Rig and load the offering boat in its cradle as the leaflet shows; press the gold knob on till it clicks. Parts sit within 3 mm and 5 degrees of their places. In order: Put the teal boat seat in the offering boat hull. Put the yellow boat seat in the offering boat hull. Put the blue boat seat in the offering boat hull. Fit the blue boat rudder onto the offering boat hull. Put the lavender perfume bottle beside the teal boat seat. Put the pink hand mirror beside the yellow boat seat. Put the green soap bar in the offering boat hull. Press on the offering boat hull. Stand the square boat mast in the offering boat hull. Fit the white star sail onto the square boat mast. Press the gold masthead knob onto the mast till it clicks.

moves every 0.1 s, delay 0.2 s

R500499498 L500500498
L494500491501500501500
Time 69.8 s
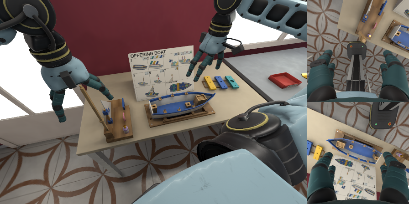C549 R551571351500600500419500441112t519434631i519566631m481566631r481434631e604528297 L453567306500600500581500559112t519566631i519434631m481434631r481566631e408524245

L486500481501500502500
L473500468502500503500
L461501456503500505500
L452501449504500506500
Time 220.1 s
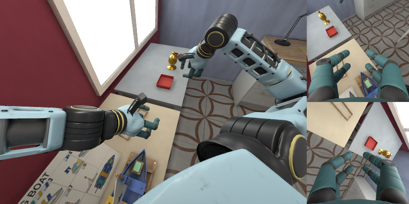C549 R540582367485589544478454586023t519480631i519519631m481519631r481481631e605565302 L494589305547570553561517423037t519527631i519473631m481474631r481526631e419506239

L429517500506492519500e485497480
L427512504504492518500
L425507508503491516500
L424504510502491515500e491496480
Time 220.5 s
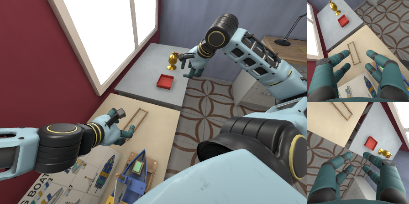C549 R541583367485589544478454586023t519480631i519519631m481519631r481481631e605565301 L472596305527573562561537430037t519527631i519473631m481474631r481526631e409510234

L424502512502491513500e485504480
L424501514500491512500e479512481
L425502514499491511500e475518482
L425504513497491509500e473524483
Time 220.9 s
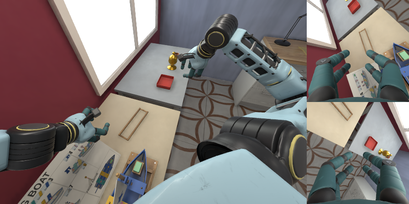C549 R541583367485589544478454586023t519480631i519519631m481519631r481481631e605565301 L447598309510574566560548437037t519527631i519473631m481474631r481526631e405509227

L425508510496491508500e473529484
L425515506494491506500e472535485
L427522501493492505500e473540486
L432531495491492503500e475545488
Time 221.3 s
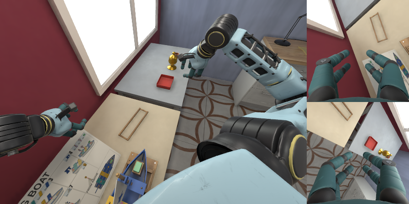C549 R541583367485589544478454586023t519480631i519519631m481519631r481481631e605565301 L423600313496577564561552441037t519527631i519473631m481474631r481526631e396516221

L438540489490493502500e478548489
L446548483489493501500e481550489
L453554478488494500500e484552489
L460558474486494499500e489547493
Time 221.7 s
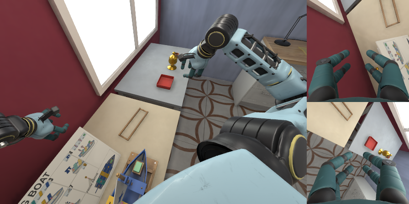C549 R541583367485589544478454586023t519480631i519519631m481519631r481481631e606565301 L402611312489583555564548441037t519527631i519473631m481474631r481526631e388530216

L466561470485495498500e494537499
L472563469484496497500
L476564468483496496500e500531509
Re499500502 L479565468481497494500e502533512
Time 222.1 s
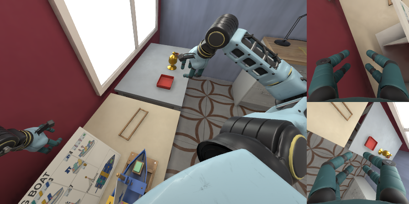C549 R541583367485589544478454586023t519480631i519519631m481519631r481481631e606565301 L389630304487591541569537438037t519527631i519473631m481474631r481526631e384545214

L481565467480497493500
L484563467479498493500
L486560469480498493500
L490552475484498494500
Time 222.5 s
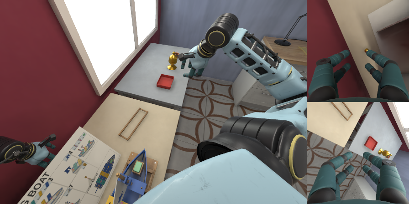C549 R541582367485589544478454586023t519480631i519519631m481519631r481481631e606565301 L381651294493598520573519434037t519527631i519473631m481474631r481526631e384555217

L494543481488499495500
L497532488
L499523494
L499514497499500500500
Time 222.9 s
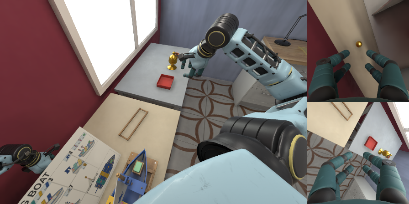C549 R541582367485589544478454586023t519480631i519519631m481519631r481481631e606565301 L378668286499600502575502433037t519527631i519473631m481474631r481526631e388565223

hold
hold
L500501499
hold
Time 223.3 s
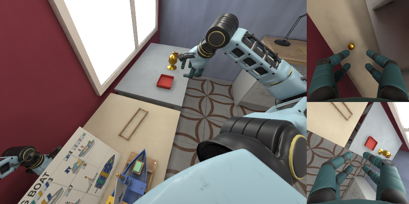C549 R541582367485589544478454586023t519480631i519519631m481519631r481481631e606565301 L378673285500600500575500433037t519527631i519473631m481474631r481526631e390570226

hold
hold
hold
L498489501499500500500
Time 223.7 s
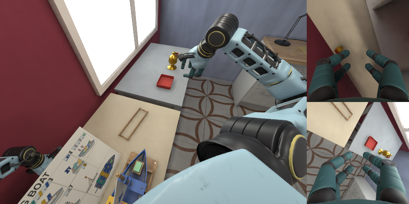C549 R541582367485589544478454586023t519480631i519519631m481519631r481481631e606565301 L378673285500600500575500433037t519527631i519473631m481474631r481526631e390570226

L495478503498500499500
L491463506
L489455507
L490453506
L493457504501500500500
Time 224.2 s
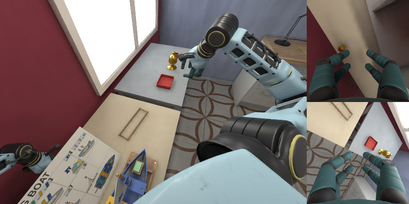C549 R541582367485589544478454586023t519480631i519519631m481519631r481481631e606565301 L377668286500600499575499433037t519527631i519473631m481474631r481526631e389567226

L495467501
L497477500501500501500
L498487499
hold
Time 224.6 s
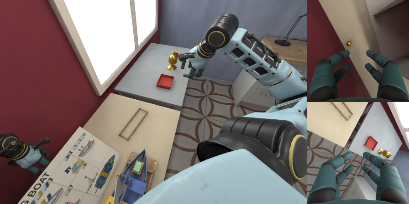C549 R541582367485589544478454586023t519480631i519519631m481519631r481481631e606565301 L374654288500600499575499433037t519527631i519473631m481474631r481526631e387560223

hold
hold
hold
R500501498 L501502498
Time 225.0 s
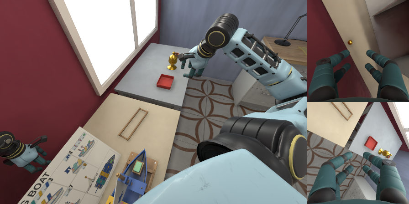C549 R541582367485589544478454586023t519480631i519519631m481519631r481481631e606565301 L373651288500600499575500433037t519527631i519473631m481474631r481526631e386559222

R500508498e500507501 L501508498e501506502
R500517498e500517501 L500518498e501516502
R500526499e500525501 L500526499e501525502
R500531499e500529500 L500531500e501530502
R500532499e500530500 L500532500e501531502
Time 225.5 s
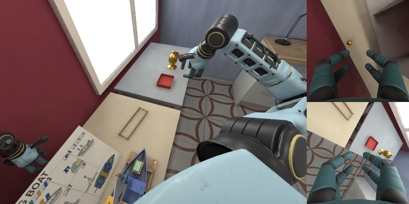C549 R541583367485589544478454586023t519480631i519519631m481519631r481481631e606564301 L373651288500600499575500433037t519527631i519473631m481474631r481526631e386557222

R500528498e499529501 L500529499e500530500
R501520498e499523502 L500521498e500523499
hold
hold
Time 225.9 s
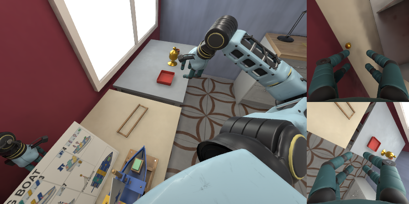C549 R541583367485589544478454586023t519480631i519519631m481519631r481481631e606564301 L373652288500600499575500433037t519527631i519473631m481474631r481526631e386558223

hold
hold
L499498500503489500500
L498497502505477499500
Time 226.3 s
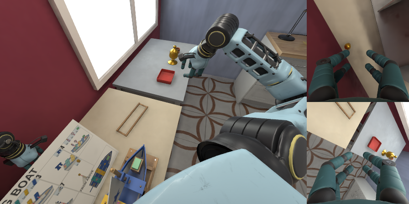C549 R541582367485589544478454586023t519480631i519519631m481519631r481481631e606565301 L373651288500600500575500433037t519527631i519473631m481474631r481526631e386558222

L495496503505467499500
L494497504504462499500
L493500505502460499500
L492505505499460499500
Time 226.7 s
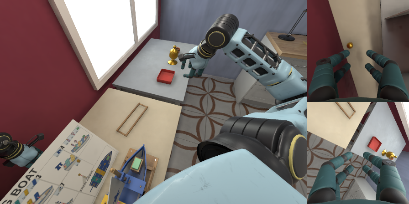C549 R541582367485589544478454586023t519480631i519519631m481519631r481481631e606565301 L372650289500600504589502454037t519527631i519473631m481474631r481526631e386558221

L493512504497465499500
L495517503496472499500
L498519501497482500500
L499516500
